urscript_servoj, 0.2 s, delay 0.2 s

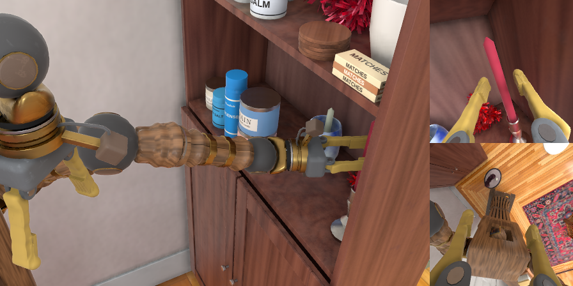R joints 149 -10 73 44 150 114 -122, 361 61 1315, 0 0 -100, 0 -100 0, 100. L joints 126 -5 -44 83 -4 40 -139, 699 506 1168, 93 37 2, 37 -93 0, 46. Torso joints 352. Camera 651 -195 1697, -28 74 -62, 94 35 0
servoj([2.6071, -0.1764, 1.2795, 0.7653, 2.6159, 1.9853, -2.1225]) # right
rq_move(0) # right
servoj([2.1998, -0.0833, -0.7702, 1.4437, -0.0785, 0.7062, -2.4288]) # left
rq_move(137) # left
set_torso([0.352])

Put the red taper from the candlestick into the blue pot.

servoj([2.6079, -0.1749, 1.2799, 0.7682, 2.6163, 1.9842, -2.1215]) # right
servoj([2.2247, -0.0923, -0.7678, 1.4750, -0.0994, 0.7069, -2.4211]) # left
